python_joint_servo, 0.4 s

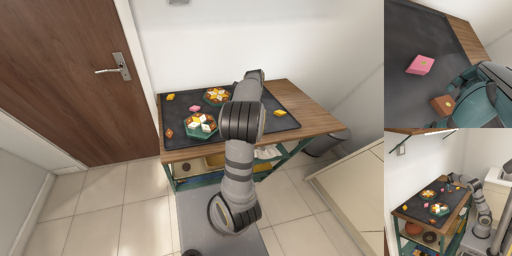R joints -11 23 -47 91 -5 41 37, 493 -267 64, -1 0 -100, 46 -89 -1, 37, tips 12 5 104, 12 73 105, 5 36 62. Torso joints 381. Base. Camera 15 144 528, 62 -12 -77, -19 -98 0
arm.servo_j([-0.198, 0.407, -0.812, 1.593, -0.085, 0.723, 0.645])
arm.gripper.move(0.037)
arm.move_thumb(0.012, 0.005, 0.104)
arm.move_index(0.012, 0.073, 0.105)
arm.move_middle(0.005, 0.036, 0.062)
torso.move(0.381)
base.move(0.000, 0.000, 0.000)

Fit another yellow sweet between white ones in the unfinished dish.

arm.servo_j([0.461, 0.538, -0.503, 1.326, 0.305, 0.698, -0.086])
arm.move_thumb(0.013, 0.005, 0.104)
